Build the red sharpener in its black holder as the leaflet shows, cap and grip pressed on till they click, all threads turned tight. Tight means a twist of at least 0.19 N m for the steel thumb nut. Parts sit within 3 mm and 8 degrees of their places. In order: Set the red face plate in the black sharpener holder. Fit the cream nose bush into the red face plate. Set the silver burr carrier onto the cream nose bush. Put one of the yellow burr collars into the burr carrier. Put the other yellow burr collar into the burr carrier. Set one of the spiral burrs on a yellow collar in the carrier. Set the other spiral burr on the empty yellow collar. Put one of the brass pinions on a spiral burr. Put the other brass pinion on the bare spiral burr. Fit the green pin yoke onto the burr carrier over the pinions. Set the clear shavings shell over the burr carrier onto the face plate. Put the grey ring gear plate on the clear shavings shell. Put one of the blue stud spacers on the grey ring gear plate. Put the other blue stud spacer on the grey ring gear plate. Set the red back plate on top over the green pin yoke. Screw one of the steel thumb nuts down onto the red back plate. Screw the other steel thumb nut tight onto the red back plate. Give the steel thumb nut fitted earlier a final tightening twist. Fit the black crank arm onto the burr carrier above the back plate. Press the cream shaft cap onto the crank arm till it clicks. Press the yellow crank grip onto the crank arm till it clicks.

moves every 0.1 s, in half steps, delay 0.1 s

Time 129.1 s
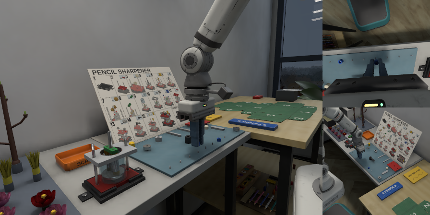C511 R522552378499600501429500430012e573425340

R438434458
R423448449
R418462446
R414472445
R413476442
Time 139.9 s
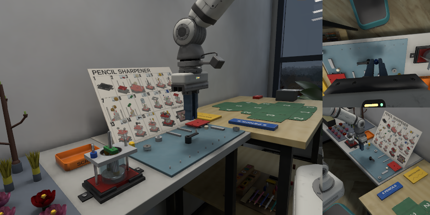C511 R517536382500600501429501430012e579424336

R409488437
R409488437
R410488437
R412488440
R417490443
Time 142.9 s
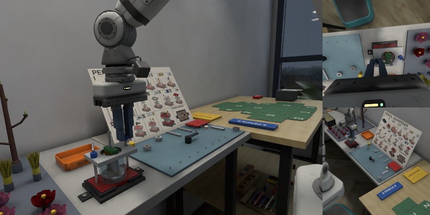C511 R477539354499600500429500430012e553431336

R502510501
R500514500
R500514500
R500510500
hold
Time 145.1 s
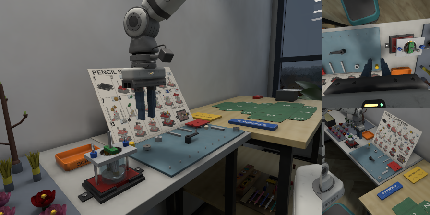C511 R490532375499600500429499430028e563428339

R554524590502500499540
R554526590502500499540
R556526590500500500540
R554524592500500500540
R554524590502500501538
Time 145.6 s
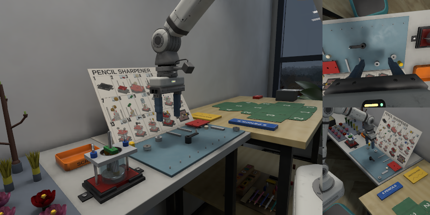C511 R505539399499600500429499430073e564429348

R554524590
R554526590
R554526590
R554524590
R556524590
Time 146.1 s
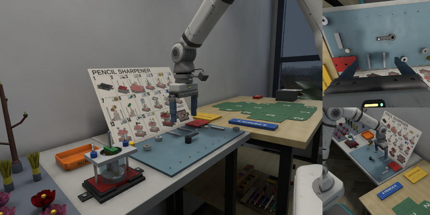C511 R520546423499600500429499430107e565433361

R554524590
R550524582
R543520572
R532514554
R522510536
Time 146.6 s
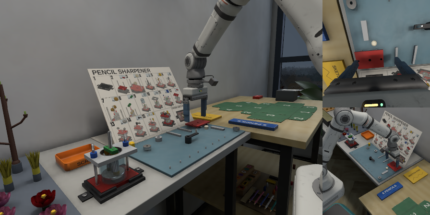C511 R534552445499600500429499430107e567439376

R511504518
hold
hold
hold
hold
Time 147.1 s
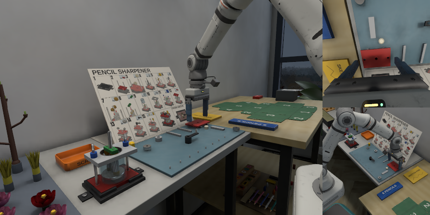C511 R536553448499600501429500430107e568441379

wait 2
R500514500
R500524500
R500526500
R500518500
R501510498
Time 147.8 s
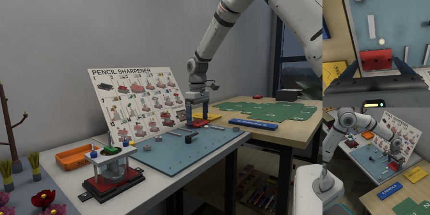C511 R536557448499600501429500430107e567442381

R500504500
hold
R500500500500500500460
R500500500500500500460
R500500500500500500460
hold
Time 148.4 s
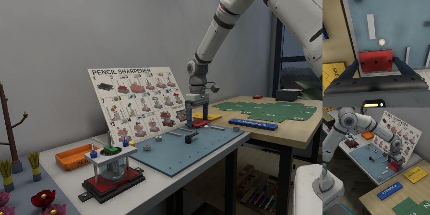C511 R536558448499600501429500430106e566443381

R500500500500500500460
R500498500500500500490
R500498500500500500490
R500500500500500500490
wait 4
R499480498
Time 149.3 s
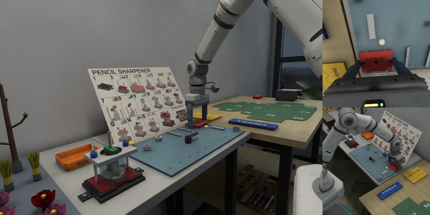C511 R536558448499600501429500430093e566443381

R495462490
R479452466
R464454441
R452462423
R447470413
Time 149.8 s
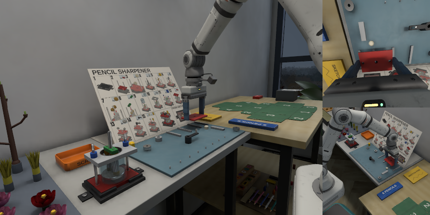C511 R530548439499600501429500430093e567438374

R444476410
R442478409
R444478410
R444478410
R443476412
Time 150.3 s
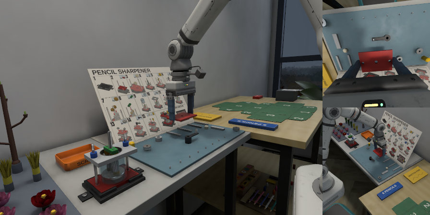C511 R515542416499600501429500430093e565432359

R443478412
R443478412
R444478410
R444478410
R442478409
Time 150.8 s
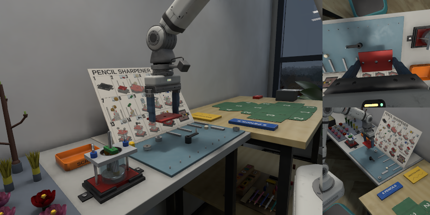C511 R499536392499600501429500430093e563429347

R441476411
R443476412
R443478412
R444480410
R445480414
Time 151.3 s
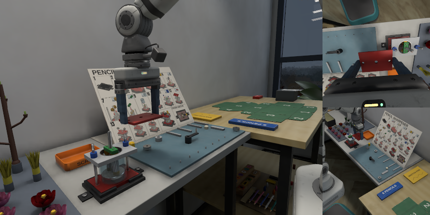C511 R483531368499600501429500430093e560428339

R449480422
R457486435
R468494448
R476506463
R484514476
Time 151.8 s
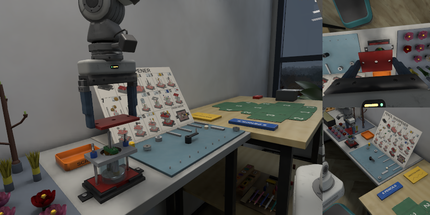C511 R472527350499600501429500430093e555430334

R493512488
hold
R500500500
hold
hold
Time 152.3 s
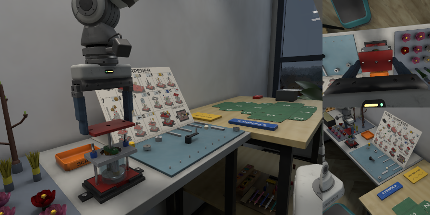C511 R470530348499600500429499430093e553431333

hold
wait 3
R500504500
R500508500
R500510500
R502512501
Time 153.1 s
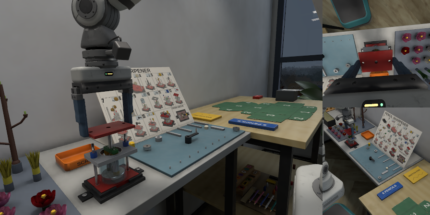C511 R470531348499600500429499430093e552431333

R502516501
R500520500
R500516500
R500512500
R500512500
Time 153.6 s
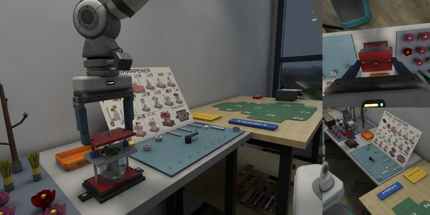C511 R470535348499600500429500430093e550432334

R500514500
R502512501
R502510501
R500506500
R497504497
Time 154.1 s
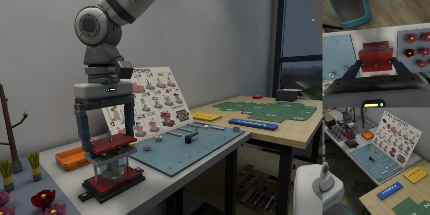C511 R470539348499600500429499430093e549432334

R499504498
R500506500
R502504501
R502502501
R500500500
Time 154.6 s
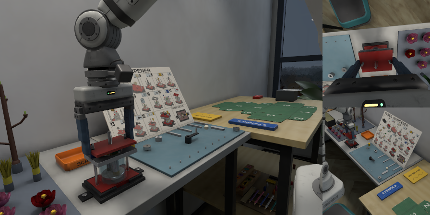C511 R470540348499600500429499430093e548433334

hold
hold
hold
R500500500500500500510
R500500500500500500509
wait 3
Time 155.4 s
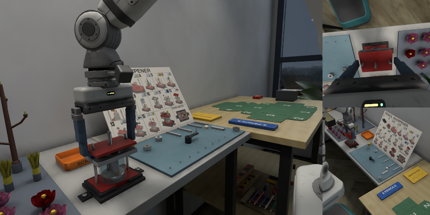C511 R470540348499600500429499430102e548433334

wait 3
R500474500
R501448502
R509434517500498500500
R514438536500490500500
R514464544500462500500
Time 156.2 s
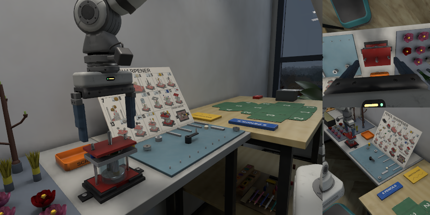C511 R471531349499600500429500429102e552431334

R516494543500436500460
R518514550500426500460
R522522557500424500460
R524528564500422500460
R526532566502420499460
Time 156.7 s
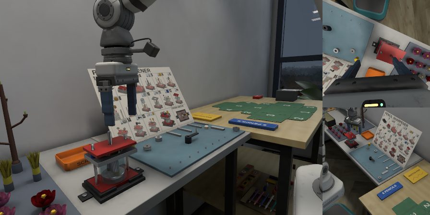C511 R476529362499600499476499403090e556430338

R526532566502422499460
R523530561500422500465
R518528551500424500500
R516528543502426501500
R514530536502444501500
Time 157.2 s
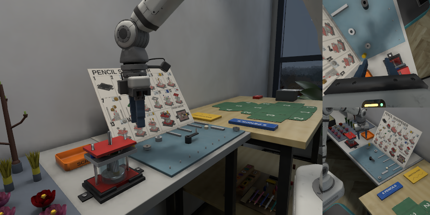C511 R482537379499600499546500411045e554431344

R513534533500464500500
R512546531500482500500
R509554526
R505550516
R502540507
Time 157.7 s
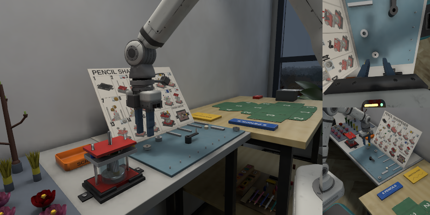C511 R485549387499600499570500429037e550435350

R502522501
hold
hold
hold
hold
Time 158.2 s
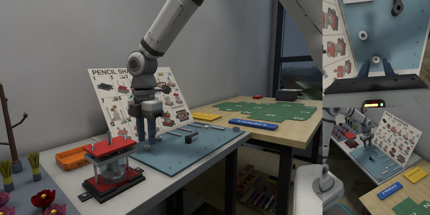C511 R486554388499600500570500429037e548436352

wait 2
R499512502
R499526502
R500528500
R501520498
R500510500
